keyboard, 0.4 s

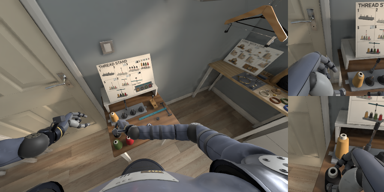R -198 681 245, -56 82 -16, -27 0 96, 22, tips 15 20 124, 15 70 125, 7 43 72, -10 40 64, -22 40 57. L -319 494 233, 47 82 34, 59 -1 -81, 27, tips 15 -18 124, 15 -76 125, 6 -43 74, -10 -40 66, -21 -40 59. Base. Camera 765, 0 77 63, 100 0 0

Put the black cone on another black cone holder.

R> d4 r20 w1 e2 x15 thumb 0 2 -1 index 0 -2 -1 middle 0 0 -4 ring 0 0 -4 little 0 1 -2
